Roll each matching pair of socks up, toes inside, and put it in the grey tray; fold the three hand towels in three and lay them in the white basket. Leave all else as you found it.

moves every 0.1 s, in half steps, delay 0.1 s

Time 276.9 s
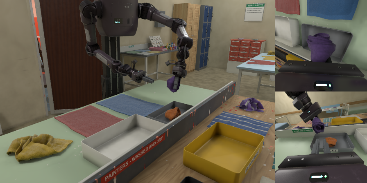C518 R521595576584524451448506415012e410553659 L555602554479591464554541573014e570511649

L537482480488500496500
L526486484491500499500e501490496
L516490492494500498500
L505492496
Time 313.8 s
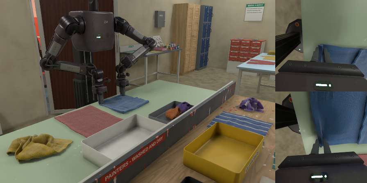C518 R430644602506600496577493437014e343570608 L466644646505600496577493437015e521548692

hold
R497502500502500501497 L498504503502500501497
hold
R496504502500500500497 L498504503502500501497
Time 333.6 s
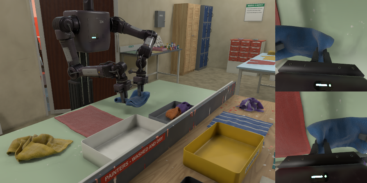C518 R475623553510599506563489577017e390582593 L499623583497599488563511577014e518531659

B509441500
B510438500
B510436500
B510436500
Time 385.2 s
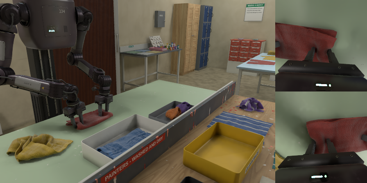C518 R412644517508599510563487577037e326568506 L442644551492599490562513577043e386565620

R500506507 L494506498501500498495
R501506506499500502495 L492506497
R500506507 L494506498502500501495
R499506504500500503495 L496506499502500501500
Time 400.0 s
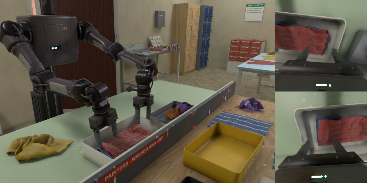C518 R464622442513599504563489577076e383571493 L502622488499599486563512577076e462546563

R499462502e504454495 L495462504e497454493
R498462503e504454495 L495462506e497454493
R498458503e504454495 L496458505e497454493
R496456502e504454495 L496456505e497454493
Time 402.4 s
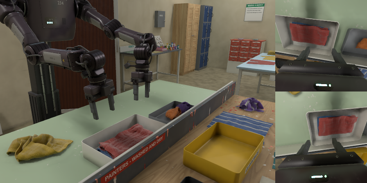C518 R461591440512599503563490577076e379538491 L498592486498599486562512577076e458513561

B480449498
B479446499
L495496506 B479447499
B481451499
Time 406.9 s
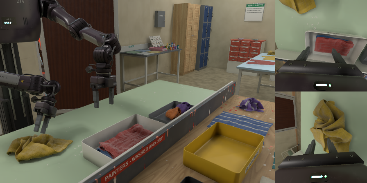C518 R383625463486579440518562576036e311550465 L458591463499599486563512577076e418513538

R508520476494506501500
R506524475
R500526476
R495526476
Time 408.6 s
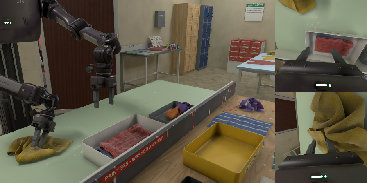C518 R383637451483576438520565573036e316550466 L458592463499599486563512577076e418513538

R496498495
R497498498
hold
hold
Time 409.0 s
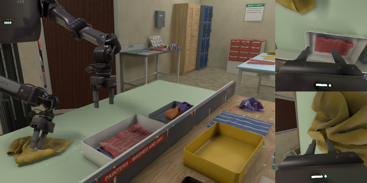C518 R382637450483576438520565573036e315549465 L458592463499599486563512577076e418513538

hold
hold
R498500499
hold
hold
hold
R497498500500500500495
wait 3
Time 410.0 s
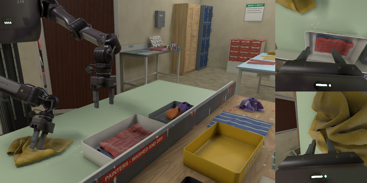C518 R382637450483576438520565573036e315549465 L458592463499599486563512577076e418513538

R499498502500500500495
hold
R499498502500500500495
hold
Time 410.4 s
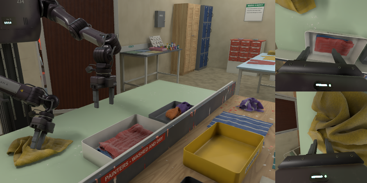C518 R382637450483576438520565574026e315549465 L458592463499599486563512577076e418513538

R497498500500500500495
hold
R497498500500500500495
hold
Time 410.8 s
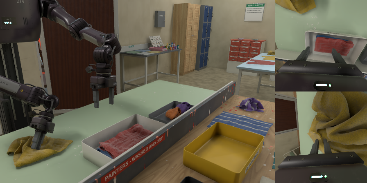C518 R382637450483576438520565574017e315549465 L458592463499599486563512577076e418513538

R499498502500500500497
hold
R499500502500500500497
hold
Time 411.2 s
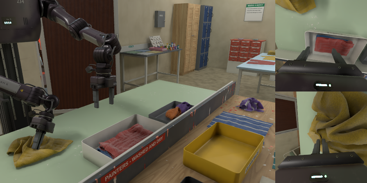C518 R382637450482576438520565574007e315549466 L458592463499599486563512577076e418513538

R497498500
hold
hold
hold
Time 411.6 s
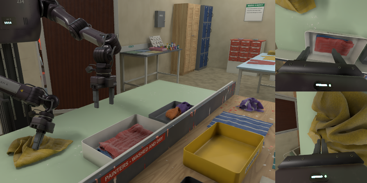C518 R382637450482576438520565574003e315550466 L458592463499599486563512577076e418513538

R500494500501498498500 L493498507501504498495
R498486499504494498500 L491500509502510497500
R497480498507488497500 L487502511504516498495
R497476498510486497500 L483504513505520496500
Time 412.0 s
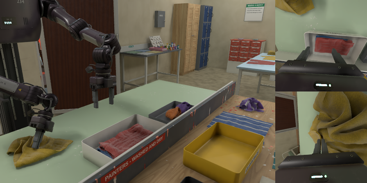C518 R382636449485578439518563576003e314549464 L458592464499599487567510574075e418513538

R499476494512484497500 L479506515506522495495
R499478494512482497500 L480510518508524496500
R499480494511482498500 L480512518508526496500
R499482494512482501500 L478512516506526495500
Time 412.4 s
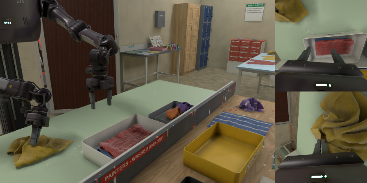C518 R382631448495583445509555583003e305549459 L454594467501600493579504561071e418515539

R500482493512482501500 L477514518506524495500
R500484493512482501500 L476516520508524496495
R500486493510482500500 L476516520508526496500
R499488492510482500500 L474516518508526496495
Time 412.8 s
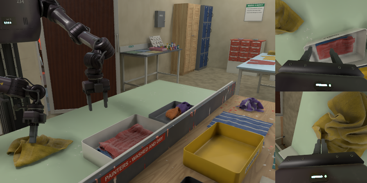C518 R382627446501588452497548588003e298549458 L450598470504600498590498544061e417518540

R500486490512482501500 L474518518506524495500
R501488491510482503500 L474518518505524496495
R502490494510482503500 L472522519504524501500
R502490494510482500497 L469522515500524503495
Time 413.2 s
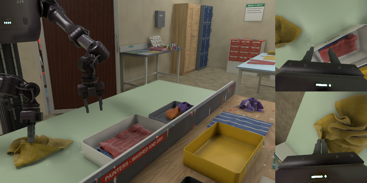C518 R383625444506592460484540590002e294549458 L445602473507600502596493526051e416523543

R501492496510482500500 L466524513499522504500
R501492496509482501500 L463526513499522504500
R501492496508480503505 L460530511501524506500
R501492496508480503500 L457532508501524506500
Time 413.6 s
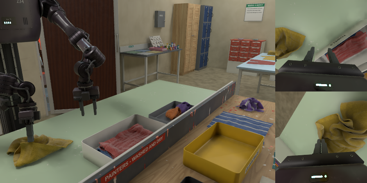C518 R383623443511594468471533590002e291550460 L437609476504600501600496509046e415527547

R502494497508480503500 L455532504499522504500
R501494498506482505490 L455532504499520504500
R500496500503490502500 L472518504499512502500
R500498500 L491506506500504500500
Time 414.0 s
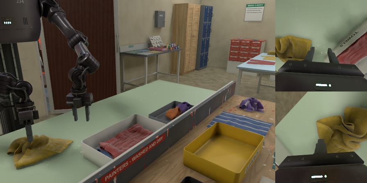C518 R384622442512596475458528586000e292551461 L428616476500600501600500493046e412531548

R499498502500500500500 L500498503
hold
hold
hold
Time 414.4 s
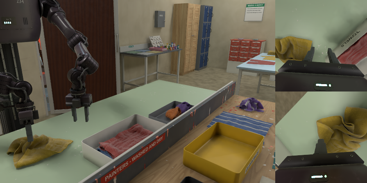C518 R384622442512596475457527586000e292551461 L428616476501600501600499492046e412532548

R503498510497502500536 L501498506
R509498519494506498500 L503498507500502500500
R516498526491510496500 L505498511500504500500
R519498531488514496500 L508496513499506502500
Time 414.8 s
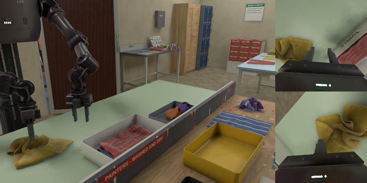C518 R385622444512595472460530587000e293551461 L429616476501600501600500491046e412532548

R519500531485516497500 L508496516499506502500
R518502530485518497500 L509496514499506502500
R514502525485518497500 L509498514502506501500
R512504521484516495500 L509498514502506501500
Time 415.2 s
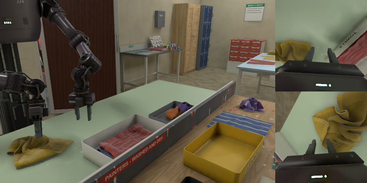C518 R389623450510591461472540587036e297550459 L431616479499600501599501486046e414532551

R510504517484516495500 L509498514500506500500
R507504515485518497500 L509496514499506502500
R505506511485518497500 L508496516499506502500
R504508508485516497500 L509496514500506500500
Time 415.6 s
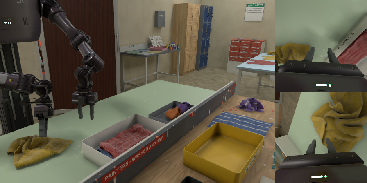C518 R392624453507586449485551584036e305548458 L434615482499600501598502482046e415531552

R500508503485516497500 L509498514500506500500
R500508500485516497500 L509498514499506502500
R497514493485516497500 L507498515500506503500
R495520489484516498500 L508496513502506501500
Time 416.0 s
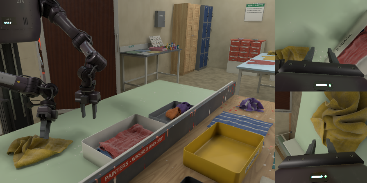C518 R392626454502579439497561579036e312547458 L436615485498600501597502477046e417531555

R492524480483518500500 L509496514500506500500
R493526475484516501500 L508498513500506500500
R493528475490510500500 L508498513499506502500
R495526476 L507496510499506502500
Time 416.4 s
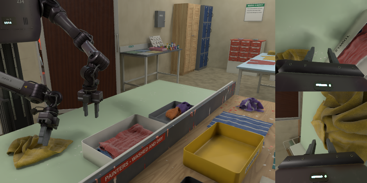C518 R391632449494571430506570571036e320546463 L438615487497600501596503473046e418531556

R494518481 L503498510
R495510486 L499498504500502500500
R496506492500500500500 L498498503
hold
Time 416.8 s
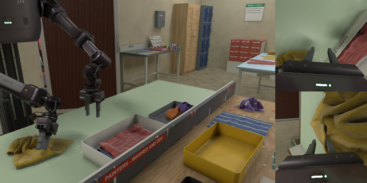C518 R391636445493571430506571570036e321546464 L440615488496600501595504470046e419530558

R499498502
hold
hold
hold
L498498499
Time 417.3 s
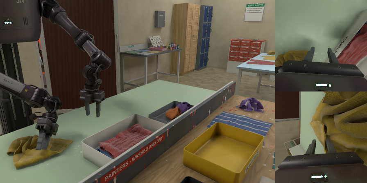C518 R391636445493571430506571570036e322546464 L440615489496600501595504470046e419530558

L500498497
hold
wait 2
R496500499
R492502497 L496498502
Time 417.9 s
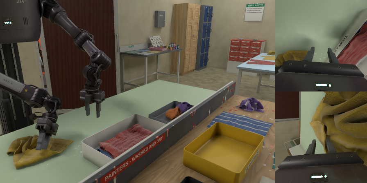C518 R391637445493571430506571570036e322546464 L440615488496600501595504470046e419530557

R489504495
R489502495
R492500494
R494500495
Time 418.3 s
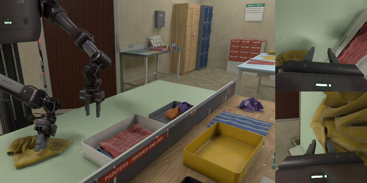C518 R389637444493571430506571570036e321547464 L440615488497600501595504470046e419530557

R497498498
hold
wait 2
R498500503500500500495
R499502504
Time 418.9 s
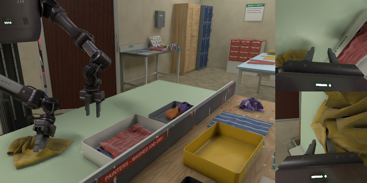C518 R389637443493571430506571570036e320546463 L440615488496600501595504470046e419530557

R499502504500500500495
R499502504
R496502505498500499495
R496502505
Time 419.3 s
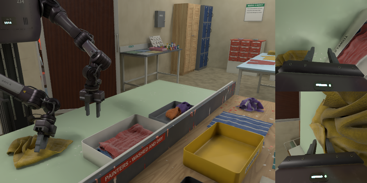C518 R389638444493571430506571570031e321547464 L440615488497600501595504470046e419530557

R498502503500500500495
R499502504
R499502504500500500495
R499502504
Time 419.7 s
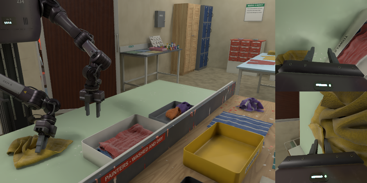C518 R389639444493570429506571570021e321547465 L440615488497600501595504470046e419530557

R496502505500500500495
R496502505
R498500503500500500497
hold
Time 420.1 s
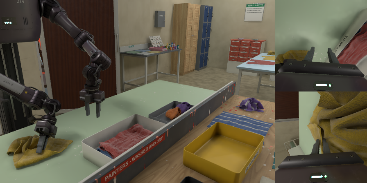C518 R389640445493570429506571570011e322547466 L440615488496600501595504470046e419530557

R497498500500500500497
hold
hold
R498494499504496498500 L492498501
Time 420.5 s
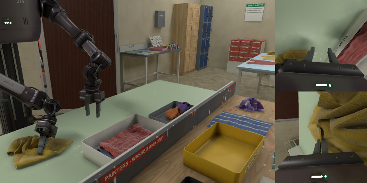C518 R389640445493570429506571570003e322547466 L440615488496600501595504470046e419530557

R500490497508494499500 L486500499
R496486495513490499504 L478502496
R497482493516486499500 L472504494501500498500
R499480492518482498500 L470506493503500500500
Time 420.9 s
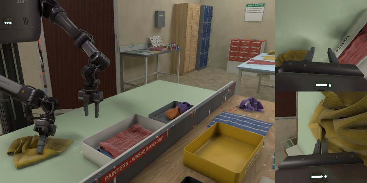C518 R389638445497575433503567574003e318547462 L437616488496600501595504470046e418531557

R497482493520482500500 L470510491502500501500
R497486493519480501500 L473512490
R500488493515478503500 L473514490499500502500
R500490493515478503500 L474514488500500503500
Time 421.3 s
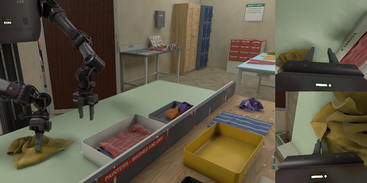C518 R389635443505583445492555583003e308546456 L431618485496600502595504470046e416532555

R500490493515478503500 L475516490
R499490492515478503500 L475516487
R499492494516478505500 L474518488499500502500
R501494496516478505500 L474516488
